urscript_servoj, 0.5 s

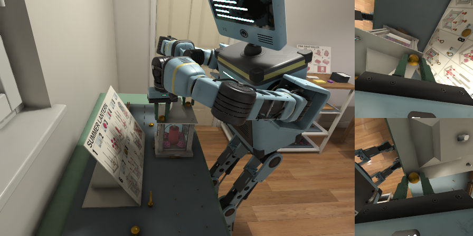R joints 119 23 -83 124 -76 94 -157, 322 -50 1075, 0 0 -100, 98 -19 0, 31. L joints 123 20 -93 94 103 -91 162, 475 54 1075, 0 0 -100, 100 -3 0, 31. Torso joints 461. Base. Camera 668 771 1514, -30 -81 -51, -95 30 8
servoj([2.0826, 0.4033, -1.4503, 2.1651, -1.3339, 1.6354, -2.7398]) # right
rq_move(183) # right
servoj([2.1504, 0.3559, -1.6282, 1.6397, 1.7927, -1.5809, 2.8210]) # left
rq_move(183) # left
set_torso([0.461])
set_base([0.000, 0.000, 0.0000])

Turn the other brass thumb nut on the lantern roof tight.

servoj([2.0854, 0.4041, -1.4585, 2.1653, -1.3346, 1.6277, -2.6419]) # right
rq_move(220) # right
servoj([2.1489, 0.3557, -1.6288, 1.6388, 1.7923, -1.5804, 2.7110]) # left
rq_move(220) # left
